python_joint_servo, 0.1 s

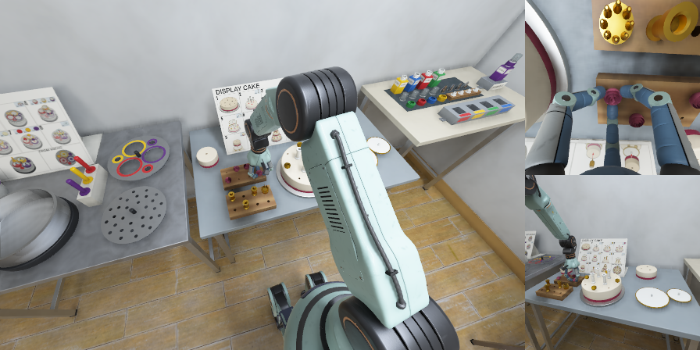R joints -7 44 88 -2 39 -54, 530 70 46, 0 0 -100, 45 89 -1, 24, tips 0 -20 146, 19 10 146, -17 10 147. Torso joints 249. Base. Camera 43 191 746, 55 -15 -82, -27 -96 0
arm.servo_j([-0.125, 0.773, 1.542, -0.037, 0.673, -0.947])
arm.gripper.move(0.024)
arm.move_thumb(0.000, -0.020, 0.146)
arm.move_index(0.019, 0.010, 0.146)
arm.move_middle(-0.017, 0.010, 0.147)
torso.move(0.249)
base.move(0.000, 0.000, 0.000)

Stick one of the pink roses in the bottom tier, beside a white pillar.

arm.servo_j([-0.125, 0.766, 1.544, -0.037, 0.678, -0.947])
arm.gripper.move(0.008)
arm.move_thumb(0.000, -0.018, 0.146)
arm.move_index(0.015, 0.009, 0.146)
arm.move_middle(-0.016, 0.009, 0.146)
